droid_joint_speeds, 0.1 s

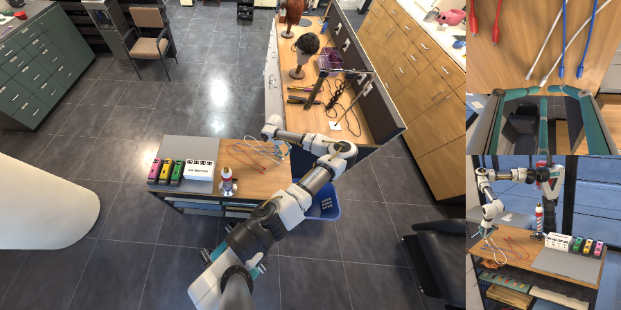R joints 45 102 -65 111 85 -91 92, 239 -674 49, -38 -16 -91, 19 -98 10, 21, tips 0 -17 199, 15 9 200, -14 9 199. Torso joints 367. Base. Head -42 60. Camera 48 -57 1025, 37 -33 -87, -67 -74 0

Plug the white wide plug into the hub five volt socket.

[-0.09, -0.56, 0.03, -0.35, -0.35, -0.66, 0.27, 0.88, 0.000, 0.000, 0.000, 0.000, 0.000, 0.000, 0.000, 0.000, 0.000, 0.000, 0.000, 0.000, 0.00, 0.00, 0.00]
